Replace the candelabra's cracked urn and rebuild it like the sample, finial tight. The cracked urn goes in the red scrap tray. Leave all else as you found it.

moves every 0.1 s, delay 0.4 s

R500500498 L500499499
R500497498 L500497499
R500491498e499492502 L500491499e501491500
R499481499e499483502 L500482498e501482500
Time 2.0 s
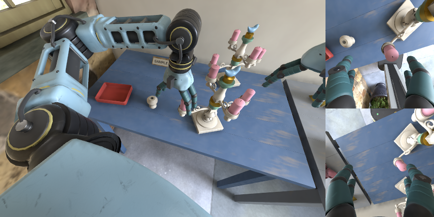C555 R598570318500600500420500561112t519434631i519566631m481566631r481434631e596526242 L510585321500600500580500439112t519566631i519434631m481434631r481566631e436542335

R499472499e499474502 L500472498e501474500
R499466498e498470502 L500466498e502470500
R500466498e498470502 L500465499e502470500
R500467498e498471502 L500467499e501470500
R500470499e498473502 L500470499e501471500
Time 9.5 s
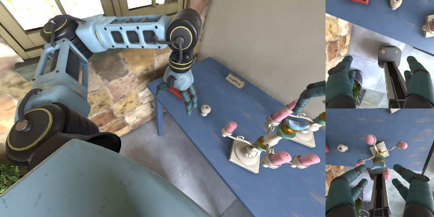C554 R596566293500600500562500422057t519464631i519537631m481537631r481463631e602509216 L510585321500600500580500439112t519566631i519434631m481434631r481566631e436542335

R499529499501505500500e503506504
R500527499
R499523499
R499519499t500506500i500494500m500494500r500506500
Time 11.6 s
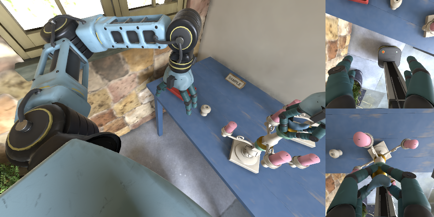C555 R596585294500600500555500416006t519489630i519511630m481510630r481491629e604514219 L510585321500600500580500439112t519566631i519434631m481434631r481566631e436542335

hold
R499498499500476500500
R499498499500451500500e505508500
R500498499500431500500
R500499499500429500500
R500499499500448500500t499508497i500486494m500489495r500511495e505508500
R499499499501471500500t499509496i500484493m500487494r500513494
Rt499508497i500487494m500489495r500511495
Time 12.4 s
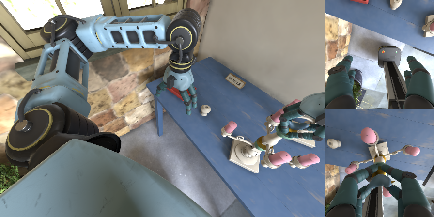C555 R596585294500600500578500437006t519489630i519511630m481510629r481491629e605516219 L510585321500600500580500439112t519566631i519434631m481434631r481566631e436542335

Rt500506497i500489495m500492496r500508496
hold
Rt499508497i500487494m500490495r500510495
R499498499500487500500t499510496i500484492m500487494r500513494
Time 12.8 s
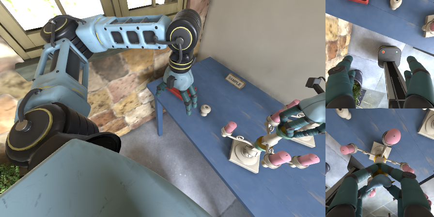C554 R596586293500600500599500488005t519489630i519511630m481509629r481491629e607519218 L510585321500600500580500439112t519566631i519434631m481434631r481566631e436542335

R499498499500464500500t499506498i500489495m500492497r500508497
R499498499500442500500e504509501
R499498499500430500500
R499499499500425499500t500508497i500487494m500489495r500510495
R499499499500424499500t500509496i500485493m500487494r500513494e504510502
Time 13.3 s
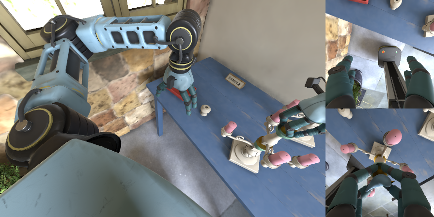C554 R596586293500600500600500492005t519489630i519511630m481509629r481491629e607519218 L510585321500600500580500439112t519566631i519434631m481434631r481566631e436542335

R499498499500423500500t499510496i500483492m500485493r500514493
R498498499500423500500t499510495i500483491
R498498499500423500500e503509501
R498498499500424500500m501487493
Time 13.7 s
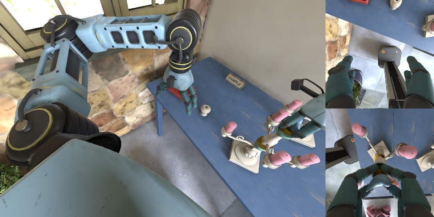C555 R596585293500600500587500549006t519489630i519511630m481510630r481491629e609522218 L510585321500600500580500439112t519566631i519434631m481434631r481566631e436542335

R498498499500424500500
R498498498500424500500e503508502
R498498498500423500500
R498498498500423500500e502506502
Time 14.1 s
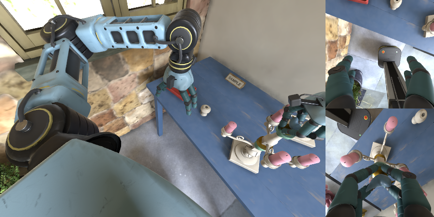C555 R596585293500600500508500600005t519490630i519511630m481509629r481492629e610525218 L510585321500600500580500439112t519566631i519434631m481434631r481566631e436542335

R498498498500423500500
R498498498500424500500e501506502
R499498498500424499500
R499498498500424499500
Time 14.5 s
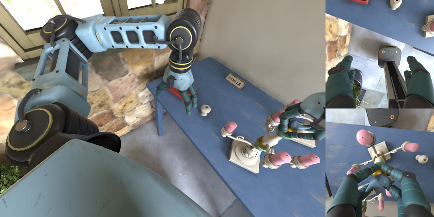C555 R596585293500600500429500571005t519490629i519510630m481509629r481492629e611528218 L510585321500600500580500439112t519566631i519434631m481434631r481566631e436542335

R499498498500423500500e501506502
R499498498500423500500
R499498498500423500500t500505498i500491496m500493497r500507497
R499498498501423500500t500500501i500499500m500501500r500499500e501505501
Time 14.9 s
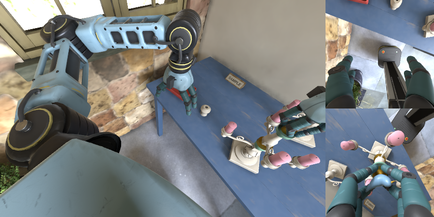C555 R596585293500600500400500491005t519490629i519510629m481509629r481491629e612531218 L510585321500600500580500439112t519566631i519434631m481434631r481566631e436542335

R500498498500436500500t500498500i500502500m500502500r500498500
R500498498500460500500t500496500i500504500m500504500r500497500
Rt499493500i500506500m500507500r500494500
Rt499492500i500507500m500509501r500493500
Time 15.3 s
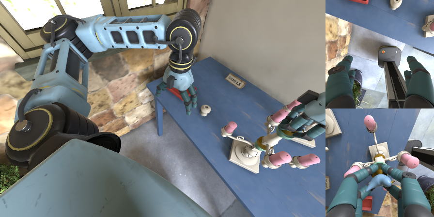C555 R596585293500600500434500425005t519489629i519510629m481509629r481491629e612533218 L510585321500600500580500439112t519566631i519434631m481434631r481566631e436542335

Rt499495501i500505501m500508502r500493501
Rm500504501r500496501
hold
R499500499
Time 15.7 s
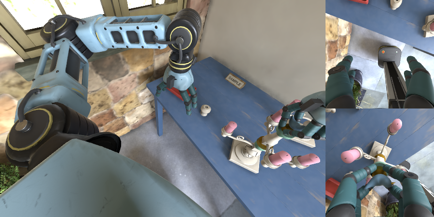C555 R596585293500600500495500400014t519485630i519515630m481513629r481486630e613534219 L510585321500600500580500439112t519566631i519434631m481434631r481566631e436542335

R499501499
hold
hold
R499500499
hold
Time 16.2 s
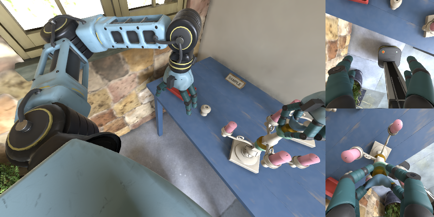C555 R596585293500600500496500400024t518480631i519520631m481520631r481480631e613534219 L510585321500600500580500439112t519566631i519434631m481434631r481566631e436542335

hold
R499499500500523500500
R500499500500547500500
R500499500500567500500e498494501
R500499499500574500500
R499499499500576500500
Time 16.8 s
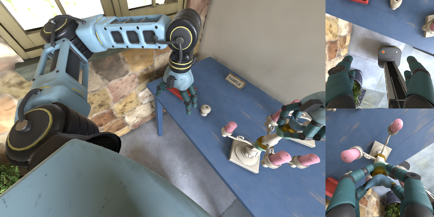C555 R596585294500600500495500400024t518480631i519520631m481520631r481480631e613534219 L510585321500600500580500439112t519566631i519434631m481434631r481566631e436542335

R499500498500576500500e498493500
R499500499500576500500
R500500499500576500500
R500499499500576500500e497492501
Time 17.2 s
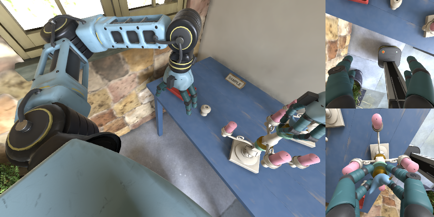C555 R596585294500600500439500421024t518480631i519520631m481520631r481480631e612533219 L510585321500600500580500439112t519566631i519434631m481434631r481566631e436542335

R500499499500576500500
R499499499500576500500
R499499499500576500500e497492500
R499499499500576500500
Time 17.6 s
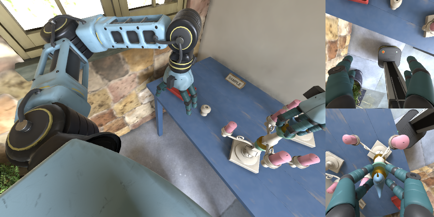C554 R596585294500600500400500496024t518480631i519520631m481520631r481480631e612531219 L510585321500600500580500439112t519566631i519434631m481434631r481566631e436542335

R500500499501576500500e496489500
R500499499501576500500
R500500498501576501500
R500499498500576501500e496491501
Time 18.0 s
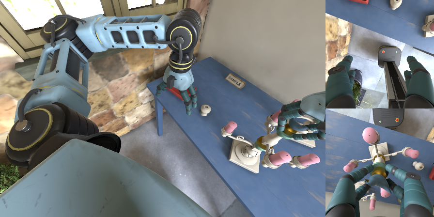C555 R596585294500600500424500565024t518480631i519520631m481520631r481480631e611528219 L510585321500600500580500439112t519566631i519434631m481434631r481566631e436542335

R500499498500576501500
R499499499500576500500
R499500499500577500500e494489501
R499500499500576500500
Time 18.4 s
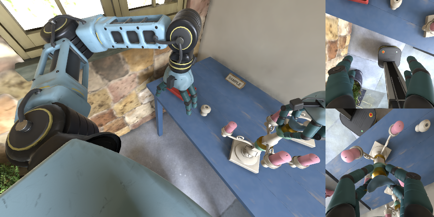C555 R596585294500600500512500599024t518480631i519520631m481520631r481480631e610525218 L510585321500600500580500439112t519566631i519434631m481434631r481566631e436542335

R500499499500576500500
R500499499500576500500e494489501
R500499499500576500500t500505500i500495500m500496500r500505500
R499500499500576500500r500509500e492486502
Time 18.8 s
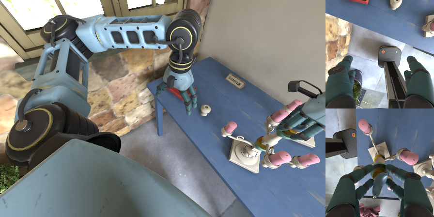C554 R596585294500600500583500555024t518480631i519520631m481520631r481480631e609522218 L510585321500600500580500439112t519566631i519434631m481434631r481566631e436542335

R499499499500572500500t500505500i500495500m500496500r500504500
R499499498500552500500t500505500i500495500m500496500r500504500
R499499498500529500500t500505500i500498500m500496500r500503500
Ri500501500m500496500
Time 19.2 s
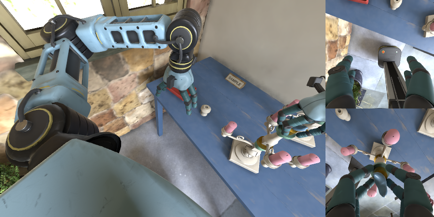C555 R596585294500600500596500473022t518481631i519519631m481519631r481481631e607518219 L510585321500600500580500439112t519566631i519434631m481434631r481566631e436542335

Rt500502499i500496499m500498499r500502499
Rt500505497i500490496m500493497r500507497
Rt500508496i500484494m500488495r500512495
Ri500485494m500488495r500512495
